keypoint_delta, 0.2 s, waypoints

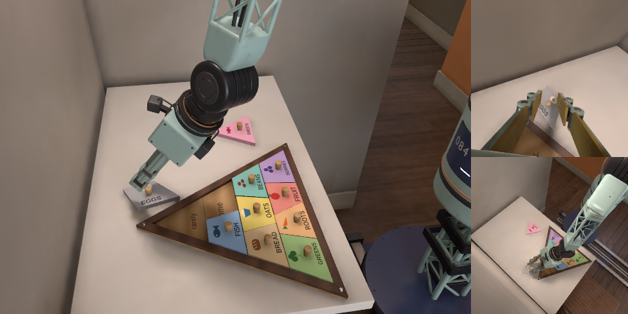R -195 620 669, -53 82 23, 40 0 92, 44. Camera 698, 0 65 76, 100 0 0

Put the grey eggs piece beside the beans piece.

R499518500500500500500500500
